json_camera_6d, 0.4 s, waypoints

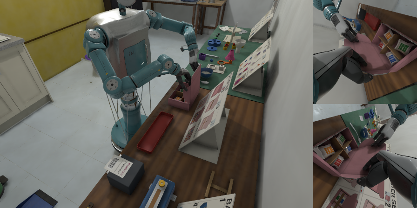R 181 -99 1033, 44 84 32, 59 -53 60, 19, tips 14 23 125, 15 69 125, 6 44 75. L 271 -212 1163, 51 75 43, 31 -62 72, 18, tips 15 -23 124, 16 -69 125, 7 -43 75. Base. Camera 772, -2 -76 -65
{"right": {"position": [0.181, -0.099, 1.033], "rotation": [-0.678, 0.075, 0.732, 0.593, -0.533, 0.604], "gripper": 0.019, "thumb": [0.014, 0.023, 0.125], "index": [0.015, 0.069, 0.125], "middle": [0.006, 0.044, 0.075]}, "left": {"position": [0.271, -0.212, 1.163], "rotation": [-0.805, 0.237, 0.544, 0.307, -0.619, 0.723], "gripper": 0.018, "thumb": [0.015, -0.023, 0.124], "index": [0.016, -0.069, 0.125], "middle": [0.007, -0.043, 0.075]}, "base": [0.000, 0.000, 0.000]}

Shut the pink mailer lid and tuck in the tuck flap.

{"right": {"position": [0.183, -0.107, 1.044], "rotation": [-0.531, -0.052, 0.846, 0.777, -0.428, 0.462], "gripper": 0.017, "thumb": [0.019, 0.025, 0.124], "index": [0.014, 0.072, 0.125], "middle": [0.006, 0.044, 0.075]}, "left": {"position": [0.260, -0.205, 1.155], "rotation": [-0.854, 0.367, 0.369, 0.055, -0.642, 0.765], "gripper": 0.018, "thumb": [0.019, -0.025, 0.124], "index": [0.014, -0.072, 0.125], "middle": [0.007, -0.043, 0.075]}, "base": [0.000, 0.000, 0.000]}
